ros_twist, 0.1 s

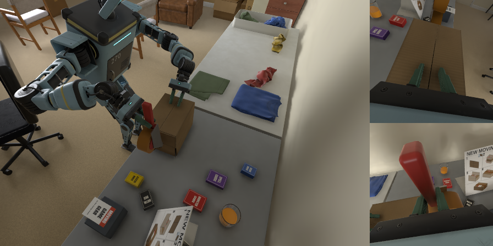R 598 -456 332, 87 -1 -50, 1 -100 4, 22. L 584 -202 209, 0 -73 -69, -100 -1 0, 37. Base. Camera 892 -832 905, -23 59 -78, 92 39 3

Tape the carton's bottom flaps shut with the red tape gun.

right_twist: {linear: {x: 0.000, y: 0.000, z: 0.000}, angular: {x: 0.00, y: 0.00, z: 0.00}}
right_gripper: {position: 0.000}
left_twist: {linear: {x: 0.000, y: 0.000, z: 0.000}, angular: {x: 0.00, y: 0.00, z: 0.00}}
left_gripper: {position: 0.034}
cmd_vel: {linear: {x: 0.000, y: 0.000}, angular: {z: 0.00}}
